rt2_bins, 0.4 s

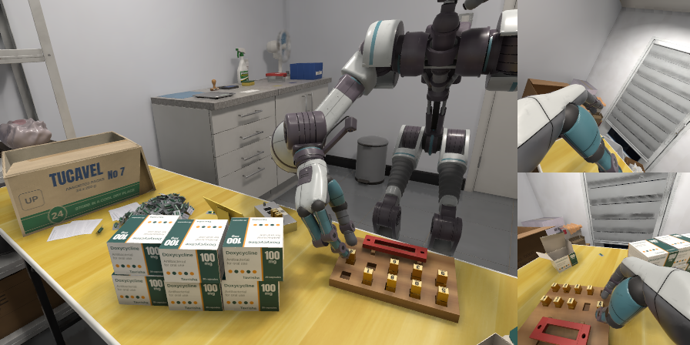R 885 -70 52, 1 56 -83, 100 -5 -3, 10, tips 21 37 154, 23 79 155, 9 54 92. L 702 122 467, 76 -48 -44, -59 -79 -15, 119, tips 21 14 152, 30 -130 154, 6 -130 154. Camera 1383 66 396, -78 -50 -37, -52 85 -5

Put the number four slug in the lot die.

0 129 131 123 128 128 128 235 128 128 128 128 128 128 128 128 128 128 128 128 128 128 128 0 128 128 128 128 128 128 128 128 128
